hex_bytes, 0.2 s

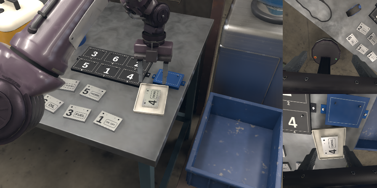R 10 616 650, -5 97 -26, 98 0 -18, 63. L -479 374 599, 0 100 0, 98 0 19, 110. Camera 1536, -3 73 69, 100 4 0

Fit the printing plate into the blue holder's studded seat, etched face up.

7F67FB7FB8008008006C3800800800800800800000
